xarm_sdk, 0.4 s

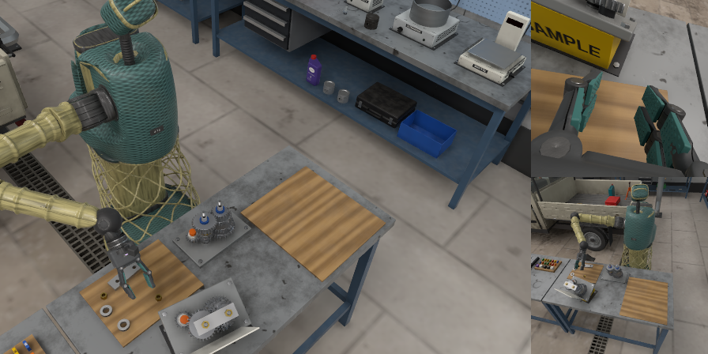R 779 -408 111, 71 -2 -71, -4 -100 -1, 55. Base. Camera 1598 -658 1455, -51 47 -72, 64 77 5
arm.set_servo_cartesian([778.8, -408.1, 111.3, -179.6, -44.9, -2.3])
arm.set_gripper_position(414)
base.move(0.0, 0.0, 0.0)

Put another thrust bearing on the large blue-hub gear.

arm.set_servo_cartesian([810.7, -488.0, 76.1, -180.0, -45.0, -7.4])
base.move(0.1, 0.0, 0.0)
